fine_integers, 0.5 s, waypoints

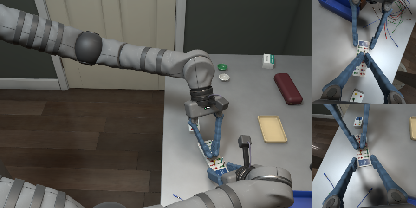R 669 -131 22, -5 67 -74, 100 9 1, 44. L 657 -74 39, 6 -56 -83, -100 -10 0, 1. Camera 387 -575 779, 15 70 -70, 98 -22 -1
66897,-13111,2189,-17008,-18560,-6669,4357,65727,-7423,3949,19797,-17969,6150,134

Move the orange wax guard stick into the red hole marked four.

66794,-13144,1517,-17033,-18590,-6572,3383,65740,-7434,3753,19710,-18043,6052,434
